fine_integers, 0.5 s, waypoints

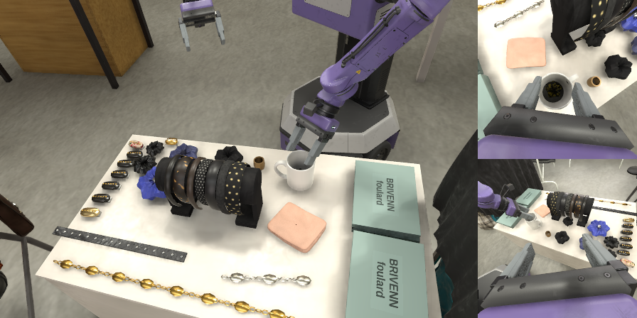R 540 -82 326, 32 75 -57, 93 -37 4, 94. L 509 297 123, 60 1 -80, 1 -100 0, 61. Camera 931 732 759, -32 -61 -73, -81 57 -12
53979,-8192,32611,-19908,-13732,-10687,9400,50888,29670,12306,-29770,-184,-9903,6084

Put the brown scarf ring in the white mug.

53982,-8204,32612,-19908,-13732,-10689,9400,51263,26281,13732,-29788,-50,-9922,6084
